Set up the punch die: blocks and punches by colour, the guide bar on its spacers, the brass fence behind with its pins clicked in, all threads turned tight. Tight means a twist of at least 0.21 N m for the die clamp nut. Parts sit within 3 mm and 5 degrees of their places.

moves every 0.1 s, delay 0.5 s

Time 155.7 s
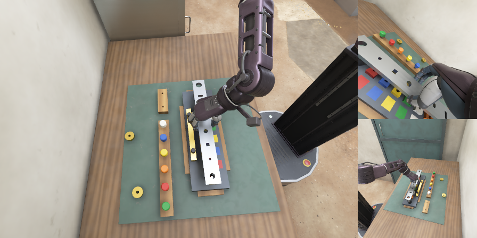C562 R513624310501600500400501492034t513515604i521561606m505561605r491536547l482535543e548553375

hold
hold
R500498499500500501500
R498501499
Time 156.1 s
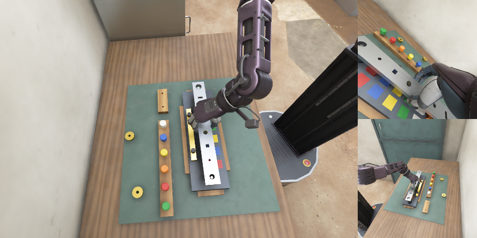C562 R513626310501600500400501492034t513515604i521561606m505561605r491536547l482535543e548555374

R499503499500501501500
R501502500
R504500500
R506499501
R506500501
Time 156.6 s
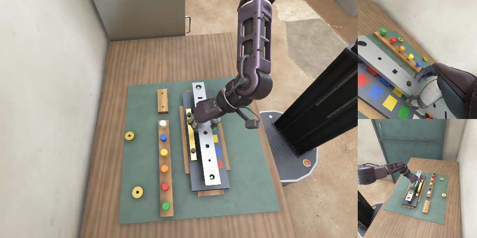C562 R513626310500600500400500492034t513515604i521561606m505561605r491536547l482535543e548555374

R505500500
R503498499
R502499499
R502500500
